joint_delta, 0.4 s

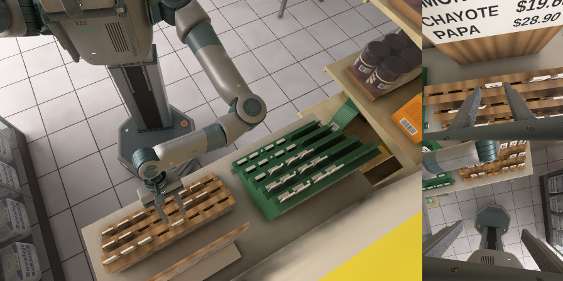R joints 134 10 -80 101 -44 96 -82, 359 53 643, 0 0 -100, 0 -100 0, 128. L joints 72 29 -79 103 50 -96 89, 689 149 221, 40 15 -90, 35 -94 0, 51. Torso joints 829. Base. Camera 867 236 1150, -42 7 -90, 14 99 1

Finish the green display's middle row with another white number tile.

R501500501499501501500500 L517360485346486517495500 T499 B500500500
